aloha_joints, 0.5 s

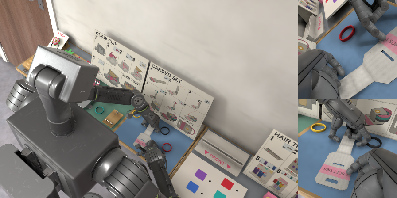R joints 11 38 -58 106 17 -38 71, 382 -45 17, -13 53 -84, 99 7 -11, 39, tips 13 4 104, 12 75 106, 5 36 63, -8 34 56, -18 33 50. L joints 43 16 -70 62 78 -46 -53, 498 -1 -2, 0 0 -100, -16 99 -1, 27, tips 13 -12 91, 13 -67 91, 5 -37 62, -8 -33 55, -18 -33 50. Torso joints 834. Base. Camera -175 -412 1275, 51 33 -79, 62 -78 7
[0.745, 0.283, -1.215, 1.075, 1.366, -0.795, -0.933, 0.34, 0.013, -0.012, 0.091, 0.013, -0.067, 0.091, 0.005, -0.037, 0.062, -0.008, -0.033, 0.055, -0.018, -0.033, 0.050, 0.199, 0.662, -1.004, 1.846, 0.304, -0.669, 1.232, 0.48, 0.013, 0.004, 0.104, 0.012, 0.075, 0.106, 0.005, 0.036, 0.063, -0.008, 0.034, 0.056, -0.018, 0.033, 0.050, 0.834, 0.000, 0.000, 0.000]

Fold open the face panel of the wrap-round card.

[0.743, 0.281, -1.214, 1.068, 1.368, -0.794, -0.939, 0.26, 0.013, -0.017, 0.090, 0.013, -0.062, 0.092, 0.005, -0.037, 0.062, -0.008, -0.034, 0.056, -0.018, -0.032, 0.050, 0.205, 0.659, -1.009, 1.837, 0.316, -0.675, 1.229, 0.49, 0.013, 0.004, 0.104, 0.010, 0.076, 0.105, 0.005, 0.037, 0.063, -0.008, 0.034, 0.056, -0.018, 0.033, 0.050, 0.834, 0.000, 0.000, 0.000]
